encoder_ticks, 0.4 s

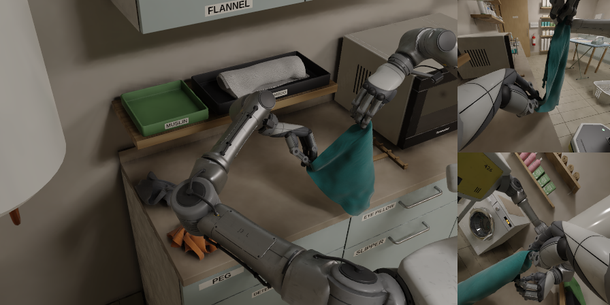R joints 82 46 -34 96 131 -81 -51, 559 -9 342, 4 39 -92, -57 77 30, 0, tips 19 55 131, 27 61 137, 7 55 135, -11 52 132. L joints 71 50 -48 86 128 -77 -14, 621 98 174, -50 -26 -82, -32 94 -11, 0, tips 19 -54 131, 28 -60 136, 6 -56 138, -11 -51 131. Torso joints 663. Base. Camera -330 543 996, 78 -18 -61, -23 -97 -1
2976,2566,1661,3143,3534,1132,1462,0,19,55,131,27,61,137,7,55,135,-11,52,132,2855,2622,1505,3024,3499,1176,1893,0,19,-54,131,28,-60,136,6,-56,138,-11,-51,131,663,0,0,2048

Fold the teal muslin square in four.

2980,2576,1644,3201,3484,1191,1513,0,22,82,114,20,35,124,6,45,129,-11,52,132,2880,2633,1511,3024,3432,1190,1849,0,22,-82,114,21,-38,125,5,-39,128,-11,-52,131,663,0,0,2048
